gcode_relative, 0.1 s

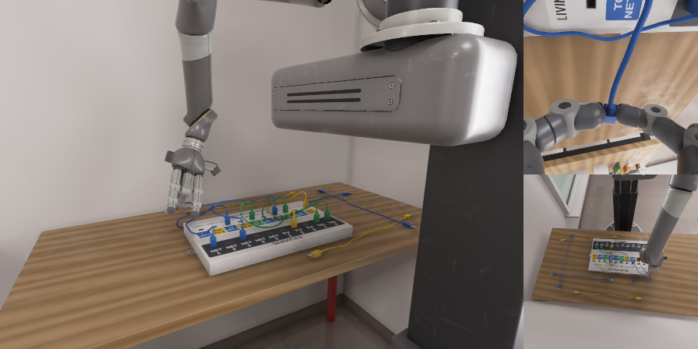R 586 208 122, -22 41 -89, -97 3 25, 9, tips 0 -17 156, 30 108 170, 0 15 160, -30 101 174. Base. Camera -217 405 404, 83 -50 -23, -52 -85 -1

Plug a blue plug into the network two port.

G91 G1 X-1.6 Y23.9 Z-7.1 A2.3 B-0.9 C5.9 S0.0
